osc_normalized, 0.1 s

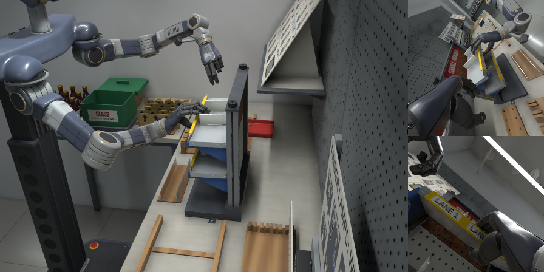R 589 -6 267, 98 2 -19, 19 9 98, 37, tips 15 21 124, 21 72 125, 4 72 125, -12 73 121, -27 75 109. L 580 255 311, 30 0 -95, -26 96 -9, 42, tips 15 -18 124, 24 -75 125, 6 -75 125, -10 -40 66, -21 -39 59. Base. Camera 835 -1239 912, -17 85 -50, 98 18 -4

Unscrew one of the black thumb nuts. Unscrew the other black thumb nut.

[-0.024, -0.001, 0.013, 0.000, 0.000, 0.000, 0.12, 0.000, -0.009, 0.000, 0.000, 0.009, 0.000, 0.000, 0.009, 0.000, 0.000, 0.008, 0.000, -0.002, 0.012, 0.000, 0.000, 0.000, 0.000, 0.000, 0.000, 0.000, 0.13, 0.000, 0.000, 0.000, 0.000, 0.000, 0.000, 0.000, 0.000, 0.000, 0.000, 0.000, 0.000, 0.000, 0.000, 0.000, 0.000, 0.000, 0.000]
